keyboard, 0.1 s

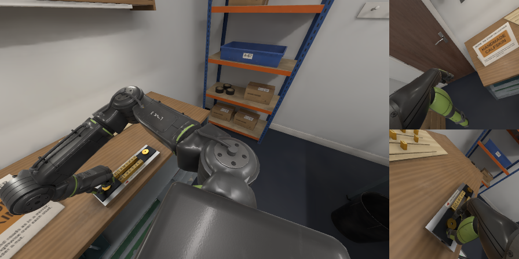R -333 487 218, 0 100 0, 38 0 93, 13, tips 16 28 124, 15 67 125, 6 44 64, -10 42 58, -22 42 52. L -429 191 -301, 0 100 0, 94 0 -34, 96, tips 15 12 123, 21 -106 124, 4 -106 125, -13 -107 122, -28 -104 102. Base. Head -70 42. Camera 535, 0 67 74, 100 0 0

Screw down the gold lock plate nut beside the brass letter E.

R> q2 x13 thumb 0 -3 0 index 0 3 1
